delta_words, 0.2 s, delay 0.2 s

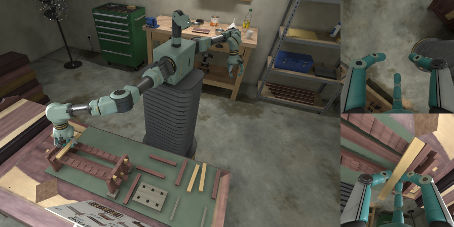R -512 786 619, -14 99 6, -94 -15 32, 17, tips 0 -21 147, 11 10 143, -9 10 144. L 486 696 1213, 19 97 -18, -63 -2 -77, 59, tips 0 37 146, 33 -19 147, -33 -19 147. Base. Camera 969, 2 67 74, 100 -3 0

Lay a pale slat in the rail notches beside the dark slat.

R left 3 down 13 near 3 tipnear 1 cw 2 close 15t500510495i497495499m502494498 L right 0 tipaway 0 open 1t500500500i500500500m500500500 B500500500
